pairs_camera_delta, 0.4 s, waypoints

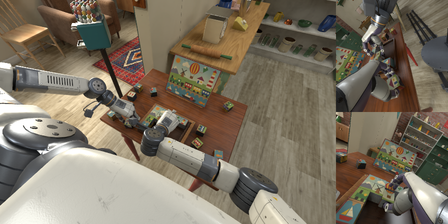R -10 43 682, -2 18 98, 57 -81 16, 48, tips 15 15 124, 24 78 126, 6 78 125, -10 40 66, -21 39 60. L -191 50 696, 0 59 81, -98 -15 11, 36, tips 15 -21 125, 24 -72 126, 6 -72 126, -10 -40 66, -22 -39 60. Camera 628, 0 -59 -81

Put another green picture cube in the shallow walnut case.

R: position x=+3 y=-11 z=-4 rotation rx=+0.1 ry=+0.0 rz=+0.0 thumb thumb_x=+0 thumb_y=+0 thumb_z=+0 index index_x=+0 index_y=+0 index_z=+0 middle middle_x=+0 middle_y=+0 middle_z=+0 ring ring_x=+0 ring_y=+1 ring_z=-1 little little_x=+0 little_y=+0 little_z=+0 | L: position x=+0 y=-7 z=-10 grip=-17 thumb thumb_x=+1 thumb_y=-15 thumb_z=-3 index index_x=-1 index_y=+7 index_z=-2 middle middle_x=+0 middle_y=+6 middle_z=-2 ring ring_x=+0 ring_y=+0 ring_z=-4 little little_x=+2 little_y=+0 little_z=-4
